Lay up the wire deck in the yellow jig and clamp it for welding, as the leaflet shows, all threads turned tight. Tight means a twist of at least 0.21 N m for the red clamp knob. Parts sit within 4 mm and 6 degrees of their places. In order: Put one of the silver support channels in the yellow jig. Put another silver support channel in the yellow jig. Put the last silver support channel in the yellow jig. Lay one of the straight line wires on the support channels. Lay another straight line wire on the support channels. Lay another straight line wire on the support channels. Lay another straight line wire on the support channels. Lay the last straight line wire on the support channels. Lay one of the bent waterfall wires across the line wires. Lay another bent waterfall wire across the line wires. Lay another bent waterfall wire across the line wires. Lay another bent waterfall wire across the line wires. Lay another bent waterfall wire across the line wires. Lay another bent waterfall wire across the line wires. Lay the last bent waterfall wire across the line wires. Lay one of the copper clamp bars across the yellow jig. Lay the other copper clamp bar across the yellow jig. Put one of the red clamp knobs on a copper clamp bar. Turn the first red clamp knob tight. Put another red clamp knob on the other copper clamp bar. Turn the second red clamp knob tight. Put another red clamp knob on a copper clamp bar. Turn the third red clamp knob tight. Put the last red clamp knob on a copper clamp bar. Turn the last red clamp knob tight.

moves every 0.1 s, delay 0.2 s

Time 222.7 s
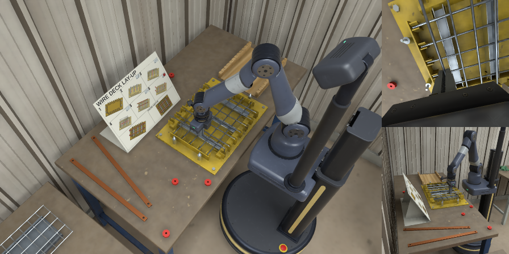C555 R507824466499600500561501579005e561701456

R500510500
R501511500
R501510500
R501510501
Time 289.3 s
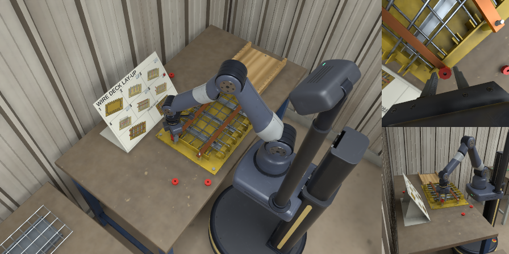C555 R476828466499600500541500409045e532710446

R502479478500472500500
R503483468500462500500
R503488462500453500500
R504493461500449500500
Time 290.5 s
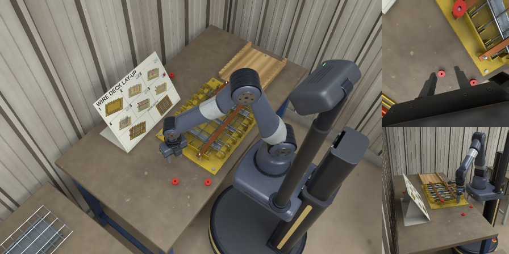C555 R478817427499600500579501561046e540702427

R502525484499471500500
R502523493499482500500
R501517498500492500500
R501509500500497500500
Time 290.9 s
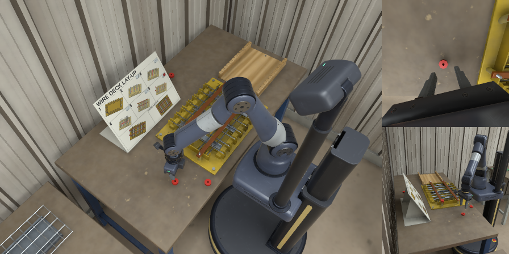C555 R478827415499600500530500595046e534706421

hold
R501500501
hold
hold
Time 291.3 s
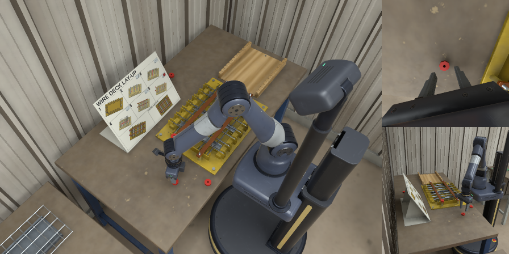C555 R478832414499600500522500597046e531708420

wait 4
R501503500
R501508500
R500515499
R499519499
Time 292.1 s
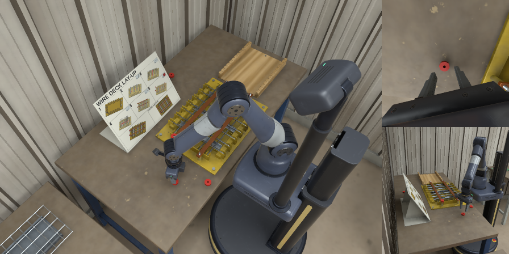C555 R478833414499600500523500597046e530709420

R500519499
R501516500
R501512500
R501509501500500501460
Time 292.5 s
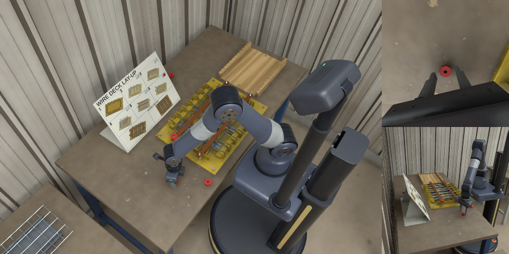C555 R477842414499600500523500597046e525713419

R501504501500500501460
R501500501500500500460
hold
hold
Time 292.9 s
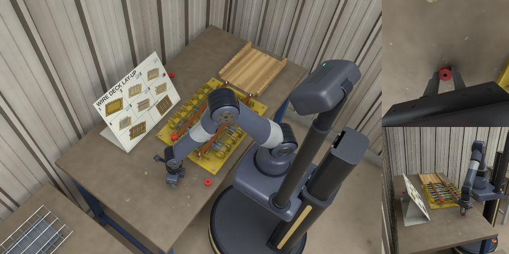C555 R477845414499600500523500597029e523715419

R501500500
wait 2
R501494500
R501488500499498500500
R501483501500490500500
R501481502500481500500
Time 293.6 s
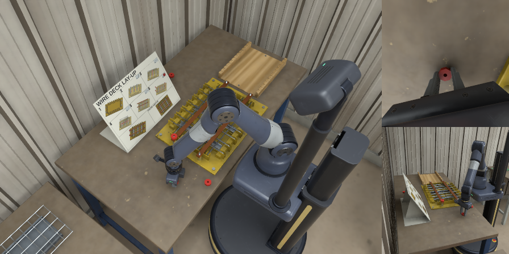C555 R477844414499600500523500597029e523715419

R503475502500469500500
R505469505500458500500
R508467509500452500500
R512469512500448500500
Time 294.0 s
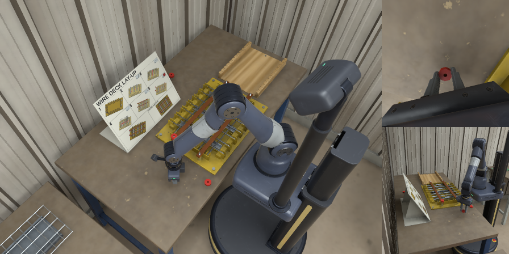C555 R478835414499600500493500600029e529710420

R516474517500446500500
R519479521501445500500
R522486523501445500500
R524492525500446500500
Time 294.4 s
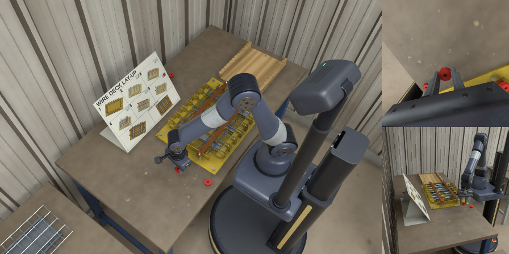C555 R483822419499600499425500566029e540702424

R525496526500446499500
R525499527501445500500
R525502527501446500500
R525504526500449500500
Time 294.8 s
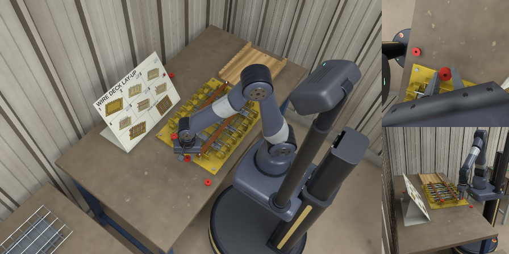C555 R493818430499600499401499489029e549697428

R522507523500455500500
R517510517500464500500
R510512510501477500500
R504512504501489500500
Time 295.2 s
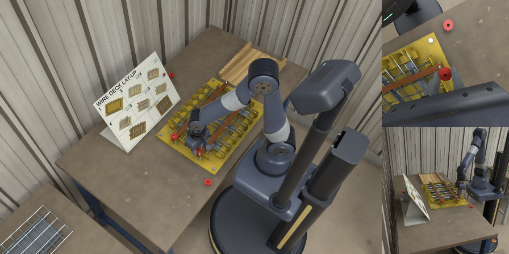C555 R503820441499600499435499424029e554695432

R501508501500495500500
hold
hold
hold
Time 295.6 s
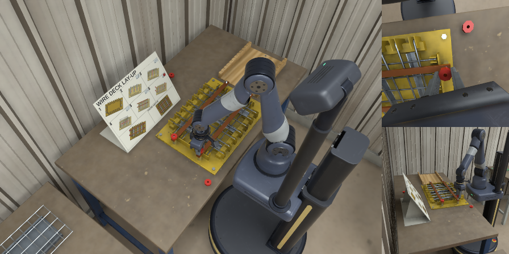C555 R506825443499600500455500411029e552696434

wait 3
R500503500
R500506499
R501508499
R501508500
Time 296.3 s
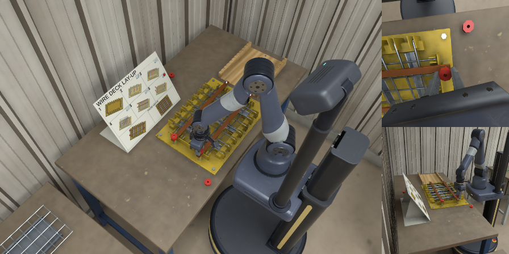C555 R506826443499600500455500411029e551697434

R500507501
R501506500
R501503500
hold
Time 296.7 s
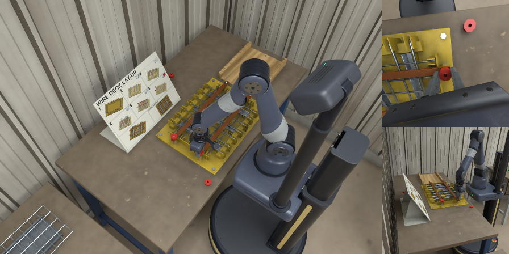C555 R506830443499600500455500411029e548698435

hold
R501501500500518500500
R501501500500538500500
R501501500500549500500
R501501500500553500500
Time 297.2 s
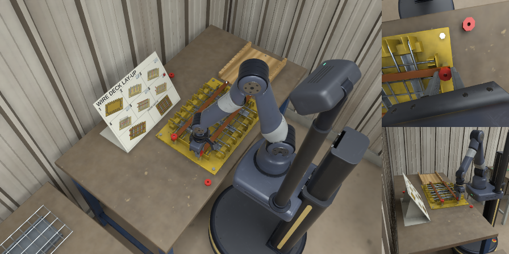C555 R506830443499600500446500416029e547699435

R502501500500555500500
R502501500500556500500
R502501500500557500500
R502501500500557500500
